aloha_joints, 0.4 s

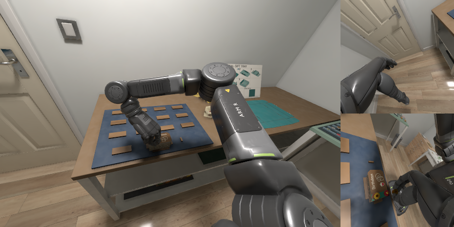R joints 121 33 -112 96 126 -110 -147, 414 -202 93, 0 0 -100, -89 -45 0, 10, tips 14 34 124, 23 60 125, 6 60 125, -10 43 55, -22 42 50. L joints 133 85 -78 105 92 -98 20, 405 450 288, 0 0 -100, -100 0 0, 96, tips 15 12 123, 21 -106 124, 4 -106 125, -13 -107 122, -28 -104 102. Torso joints 178. Base. Head -38 30. Camera 151 -53 472, 59 -53 -61, -60 -79 11
[2.329, 1.489, -1.368, 1.838, 1.605, -1.712, 0.352, 1.00, 0.015, 0.012, 0.123, 0.021, -0.106, 0.124, 0.004, -0.106, 0.125, -0.013, -0.107, 0.122, -0.028, -0.104, 0.102, 2.109, 0.575, -1.955, 1.684, 2.201, -1.919, -2.563, 0.11, 0.014, 0.034, 0.124, 0.023, 0.060, 0.125, 0.006, 0.060, 0.125, -0.010, 0.043, 0.055, -0.022, 0.042, 0.050, 0.178, 0.000, 0.000, 0.000, -0.658, 0.527]

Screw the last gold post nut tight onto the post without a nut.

[2.329, 1.490, -1.368, 1.838, 1.606, -1.712, 0.352, 1.00, 0.015, 0.012, 0.123, 0.021, -0.106, 0.124, 0.004, -0.106, 0.125, -0.013, -0.107, 0.122, -0.028, -0.104, 0.102, 2.082, 0.582, -1.962, 1.640, 2.160, -1.928, -2.610, 0.00, 0.015, 0.044, 0.122, 0.023, 0.055, 0.124, 0.006, 0.055, 0.123, -0.010, 0.043, 0.056, -0.021, 0.041, 0.051, 0.178, 0.000, 0.000, 0.000, -0.657, 0.528]
